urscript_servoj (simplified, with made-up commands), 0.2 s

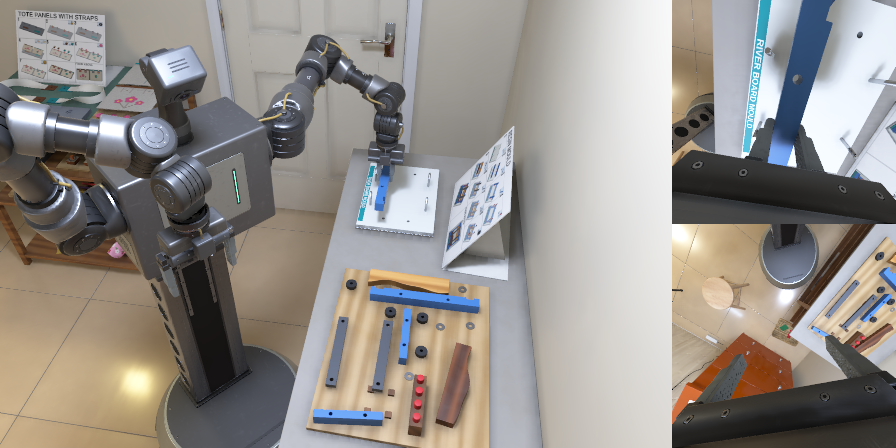R joints 161 17 -125 122 -42 52 -163, 363 -131 495, 0 0 -100, 0 100 0, 110. L joints 84 133 -111 107 -64 -3 13, 13 672 111, 1 0 -100, 77 64 1, 28. Torso joints 801. Base. Camera 1091 -397 1282, -58 46 -67, 63 77 -1
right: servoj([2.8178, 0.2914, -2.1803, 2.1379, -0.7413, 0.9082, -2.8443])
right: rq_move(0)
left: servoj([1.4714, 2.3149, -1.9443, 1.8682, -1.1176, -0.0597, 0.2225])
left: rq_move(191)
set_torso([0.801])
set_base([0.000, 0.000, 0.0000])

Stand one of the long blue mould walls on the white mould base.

right: servoj([2.8182, 0.2901, -2.1827, 2.1329, -0.7432, 0.9116, -2.8496])
left: servoj([1.4526, 2.3520, -1.9486, 1.8383, -1.1058, -0.0389, 0.1666])
left: rq_move(218)
set_torso([0.800])
